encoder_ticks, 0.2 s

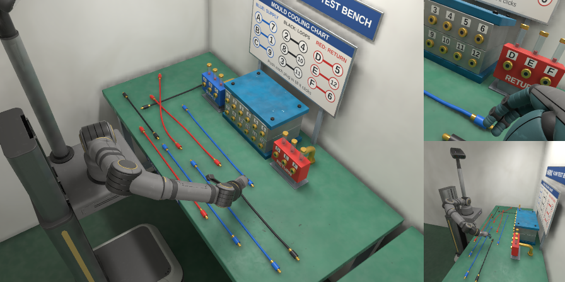R joints -82 -73 -118 86 -10 44 -51, 431 -289 88, 10 47 -88, 99 1 11, 27, tips 12 19 105, 20 59 106, 5 59 105. Torso joints 595. Base. Camera -90 -946 1190, 37 59 -72, 84 -54 0
1116,1222,700,3030,1937,2547,1471,27,12,19,105,20,59,106,5,59,105,595,0,0,2048

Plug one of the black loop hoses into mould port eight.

1060,1161,683,2968,1929,2535,1463,27,12,19,105,20,59,105,5,59,106,595,0,0,2048
